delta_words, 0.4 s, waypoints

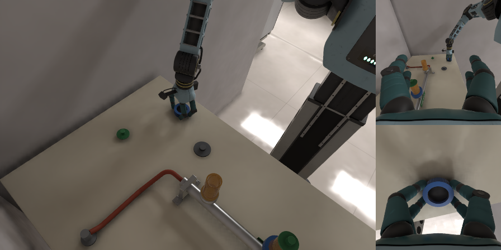R 36 738 618, -1 100 0, -50 -1 87, 41, tips 19 -28 130, 19 28 131, -19 30 131, -19 -30 131. L 422 411 168, -78 7 62, 63 10 77, 112, tips 19 66 131, 19 -66 131, -19 -66 131, -19 66 131. Base. Camera 753, 6 80 60, 100 -8 0

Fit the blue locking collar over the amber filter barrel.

R right 8 up 82 near 42 ccw 25 tipright 1 close 15t500508498i500487497m500486497r500514497 L right 0 tipaway 0 B500500500
